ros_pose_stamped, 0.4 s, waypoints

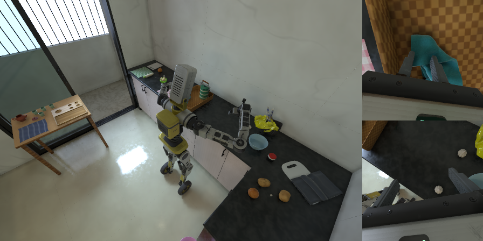R 450 -290 323, 42 39 -82, 68 -73 0, 110. L 572 445 45, 27 -9 -96, -31 -95 0, 36. Base. Camera -537 -680 1217, 46 52 -72, 75 -67 0
right_pose: {position: {x: 0.4503, y: -0.2902, z: 0.3229}, orientation: {x: -0.887, y: -0.351, z: -0.279, w: 0.111}}
right_gripper: {position: 0.1100}
left_pose: {position: {x: 0.5724, y: 0.4446, z: 0.0447}, orientation: {x: 0.978, y: -0.153, z: 0.140, w: 0.024}}
left_gripper: {position: 0.0360}
base: {forward: 0.0000, left: 0.0000, turn_left: 0.000}

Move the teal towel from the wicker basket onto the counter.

right_pose: {position: {x: 0.4504, y: -0.2904, z: 0.3232}, orientation: {x: -0.887, y: -0.351, z: -0.279, w: 0.112}}
left_pose: {position: {x: 0.5724, y: 0.4447, z: 0.0375}, orientation: {x: 0.978, y: -0.153, z: 0.140, w: 0.024}}
base: {forward: 0.0001, left: 0.0000, turn_left: 0.000}
